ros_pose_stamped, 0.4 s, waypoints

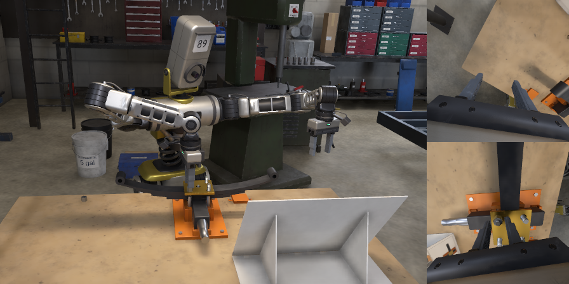R 395 -108 151, 0 0 -100, -99 16 0, 30. L 460 379 221, 0 0 -100, 5 -100 0, 64. Base. Camera 1520 -584 720, -85 42 -33, 43 90 3
right_pose: {position: {x: 0.3953, y: -0.1076, z: 0.1507}, orientation: {x: 0.648, y: -0.761, z: 0.001, w: 0.002}}
right_gripper: {position: 0.0302}
left_pose: {position: {x: 0.4599, y: 0.3791, z: 0.2205}, orientation: {x: 1.000, y: 0.027, z: 0.000, w: 0.000}}
left_gripper: {position: 0.0639}
base: {forward: 0.0000, left: 0.0000, turn_left: 0.000}

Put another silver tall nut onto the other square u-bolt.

right_pose: {position: {x: 0.3958, y: -0.1071, z: 0.2328}, orientation: {x: 0.649, y: -0.761, z: 0.002, w: 0.001}}
left_pose: {position: {x: 0.4599, y: 0.3791, z: 0.2316}, orientation: {x: 1.000, y: 0.027, z: 0.000, w: 0.000}}
base: {forward: -0.0001, left: 0.0000, turn_left: 0.001}
